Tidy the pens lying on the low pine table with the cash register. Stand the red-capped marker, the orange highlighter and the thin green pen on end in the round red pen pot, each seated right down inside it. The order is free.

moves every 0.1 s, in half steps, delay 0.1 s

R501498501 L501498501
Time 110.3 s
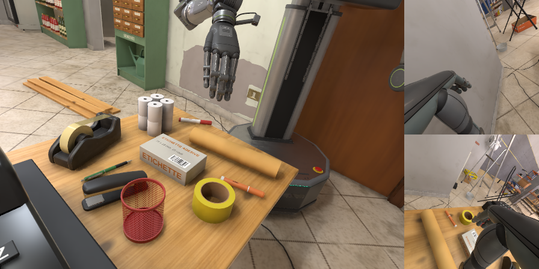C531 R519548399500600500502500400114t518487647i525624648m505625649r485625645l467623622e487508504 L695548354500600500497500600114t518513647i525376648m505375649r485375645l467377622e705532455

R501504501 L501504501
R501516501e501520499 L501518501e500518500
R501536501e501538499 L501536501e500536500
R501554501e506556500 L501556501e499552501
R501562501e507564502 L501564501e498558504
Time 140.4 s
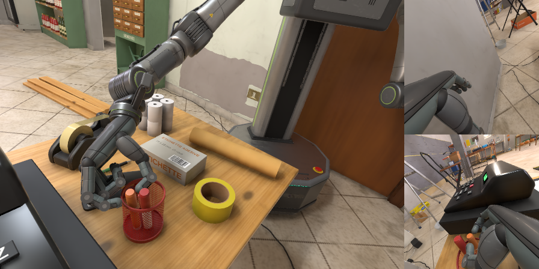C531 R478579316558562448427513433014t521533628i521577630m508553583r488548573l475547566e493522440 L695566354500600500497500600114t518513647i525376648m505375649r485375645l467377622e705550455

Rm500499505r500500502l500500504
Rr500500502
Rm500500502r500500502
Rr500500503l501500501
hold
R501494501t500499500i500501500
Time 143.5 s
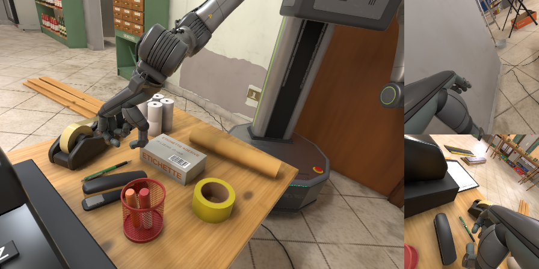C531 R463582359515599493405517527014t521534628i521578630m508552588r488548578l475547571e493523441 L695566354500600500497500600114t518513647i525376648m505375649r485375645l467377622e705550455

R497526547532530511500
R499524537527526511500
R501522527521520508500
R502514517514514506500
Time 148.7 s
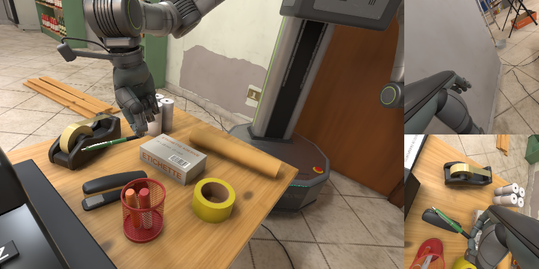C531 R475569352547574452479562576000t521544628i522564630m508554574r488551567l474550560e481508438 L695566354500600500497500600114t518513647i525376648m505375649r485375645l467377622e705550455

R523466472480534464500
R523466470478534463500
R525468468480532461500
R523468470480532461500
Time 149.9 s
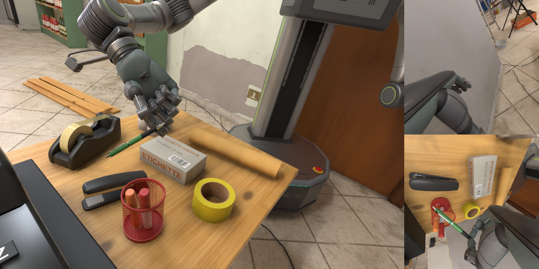C531 R486552335541525412555570545000t521544628i522564630m508554574r488551567l474550560e477509449 L695566354500600500497500600114t518513647i525376648m505375649r485375645l467377622e705550455

R522474468484530460500
R521476469484530460500
R521478469484530460500
R521482472484530460500
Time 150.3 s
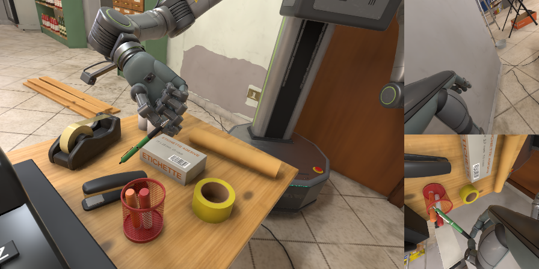C531 R489548330531511406573561531000t521544628i522564630m508554574r488551567l474550560e478512451 L695566354500600500497500600114t518513647i525376648m505375649r485375645l467377622e705550455

R519486474487530460500
R516490476488526464500
R515494478490522469500
R512496483491518473500
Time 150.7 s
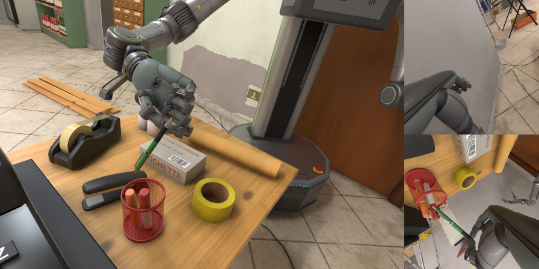C531 R491546325516499401588545514000t521544628i522564630m508554574r488551567l474550560e481517453 L695566354500600500497500600114t518513647i525376648m505375649r485375645l467377622e705550455

R509498486492514480500
R506498492496510487500
hold
R504498499497502497500
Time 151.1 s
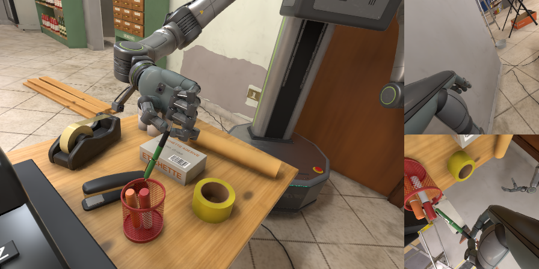C531 R492545322507494400594534505000t521544628i522564630m508554574r488551567l474550560e485520453 L695566354500600500497500600114t518513647i525376648m505375649r485375645l467377622e705550455

Rt501505498i501493496
hold
R501496501
R501496501500500500500
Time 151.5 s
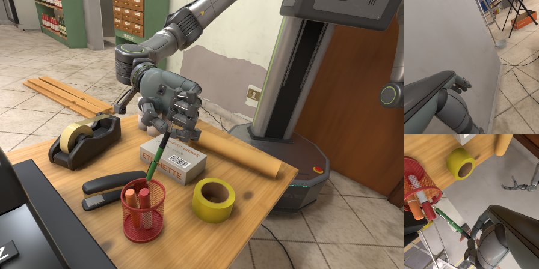C531 R492545322507493400594533504000t521543628i522564630m508554574r488551567l474550560e485521453 L695566354500600500497500600114t518513647i525376648m505375649r485375645l467377622e705550455

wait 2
R500510503499500501500
R500524503497500503500
R500542503
R498554504
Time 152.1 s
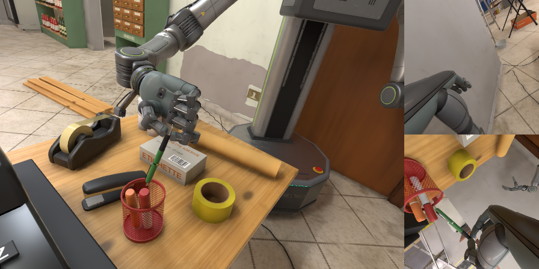C531 R492548322507492401594534504000t521543628i522564630m508554574r488551567l474550560e486521453 L695566354500600500497500600114t518513647i525376648m505375649r485375645l467377622e705550455

R497568503
R497580506
R496590504
R497590506
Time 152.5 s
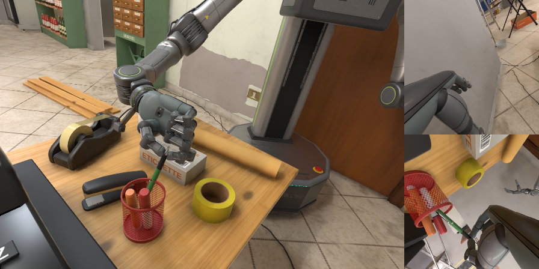C531 R491561322507491401594534504000t521543628i522564630m508554574r488551567l474550560e491524448 L695566354500600500497500600114t518513647i525376648m505375649r485375645l467377622e705550455

R497580503
R498568504501500501500
R497548503
R500532503
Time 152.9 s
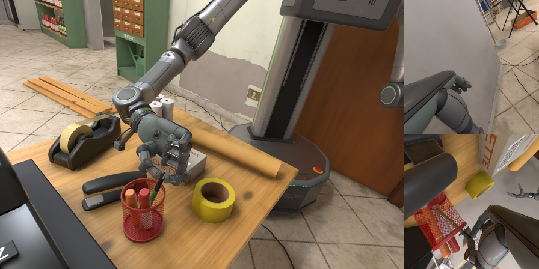C531 R490573323507491401594534504000t521543628i522564630m508554574r488551567l474550560e497525440 L695566354500600500497500600114t518513647i525376648m505375649r485375645l467377622e705550455

R504518504501500504500
R508508503500500506500
R507502504500500506500
hold
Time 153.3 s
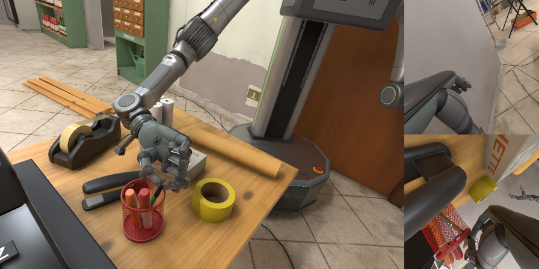C531 R491575323507491401593536504000t520543628i522564630m508554574r488551567l474550560e498525439 L695566354500600500497500600114t518513647i525376648m505375649r485375645l467377622e705550455

R501500501500500503500
hold
hold
hold
Rt502504499i501494497
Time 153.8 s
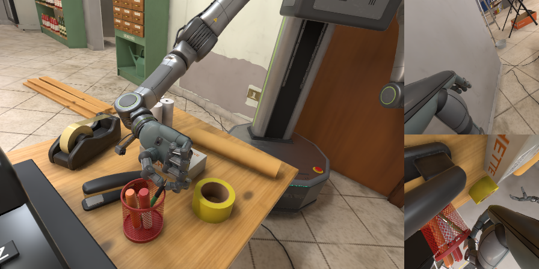C531 R491575323508491401593537504000t520543628i522564630m508554574r488551567l474550560e498525439 L695566354500600500497500600114t518513647i525376648m505375649r485375645l467377622e705550455

Rt500501500i500498499
Rt500499500i500501500
hold
Ri500501500
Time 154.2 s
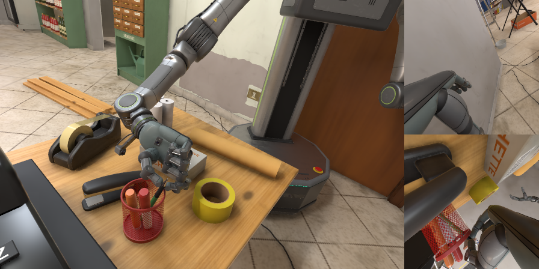C531 R491576323507492401593537504000t520542628i522564630m508554574r488551567l474550560e498525439 L695566354500600500497500600114t518513647i525376648m505375649r485375645l467377622e705550455

Rt500499500i500502500m500500501r500500501l500500501
Rt500495500i499507500m500499506r500498505l500499502
Rt500494500i499508500m500499507r500499504l501497506
Rt500496500m500500507r500498508l500499504
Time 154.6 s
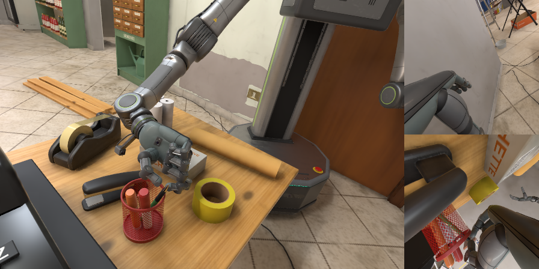C531 R491576323508492401593537504005t520539628i521571630m508553579r488550571l474548563e498525439 L695566354500600500497500600114t518513647i525376648m505375649r485375645l467377622e705550455

Rt501500500m499500507l501499506
R501494501m499499506r500499505l501499505
R504482502t500501500
R507466504m500500502r500500502
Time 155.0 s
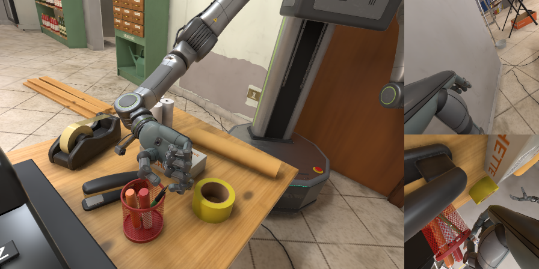C531 R491575323507492401593537504006t521538628i521573630m507552587r488548577l475547570e498525440 L695566354500600500497500600114t518513647i525376648m505375649r485375645l467377622e705550455

R504446516m500500502l500500501
R498432532t500499500i500501500
R483422558t500495500i499505500
R468420577t500492500i499508499
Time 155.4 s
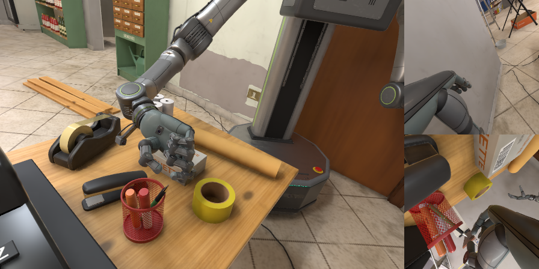C531 R490566326507492401593537504009t520537628i521575630m507552588r488548578l475547571e492526451 L695566354500600500497500600114t518513647i525376648m505375649r485375645l467377622e705550455

R458420592t499490500i498510499
R453422596t499490502i499509500
R454426593t499494500i499505500
R458430587
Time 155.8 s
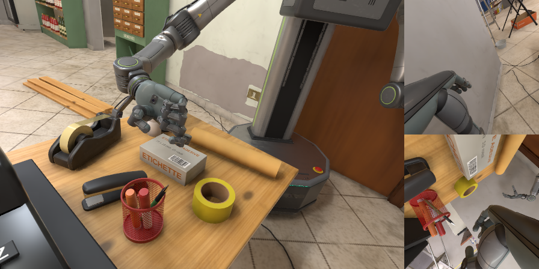C531 R483554341507492401593537504026t520525629i520586630m507552588r488548578l475547571e480520469 L695566354500600500497500600114t518513647i525376648m505375649r485375645l467377622e705550455

R464440573
R472452557
R482470536
R491482520
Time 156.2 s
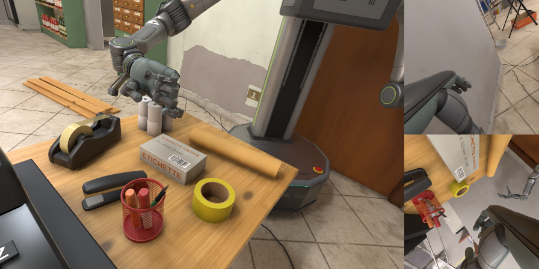C531 R478547350507492401593537504026t519525628i519586630m507552588r488548578l475547571e473513479 L695566354500600500497500600114t518513647i525376648m505375649r485375645l467377622e705550455

R497492508
hold
hold
hold
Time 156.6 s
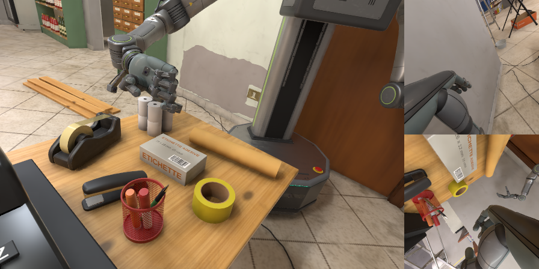C531 R478546351507492401593537504026t519525628i519586630m507552588r488548578l475547571e472512480 L695566354500600500497500600114t518513647i525376648m505375649r485375645l467377622e705550455

hold
hold
hold
hold
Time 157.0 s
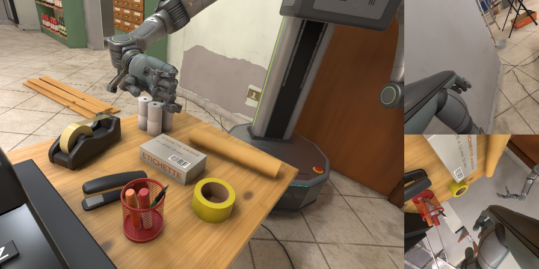C531 R478546351507491401593537504026t519525628i519586630m507552588r488548578l475547571e472512480 L695566354500600500497500600114t518513647i525376648m505375649r485375645l467377622e705550455

hold
hold
hold
hold
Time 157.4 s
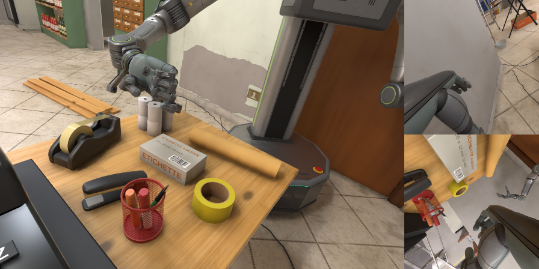C531 R478546351507491401593537504026t519525628i519586630m507552588r488548578l475547571e472512480 L695566354500600500497500600114t518513647i525376648m505375649r485375645l467377622e705550455

done
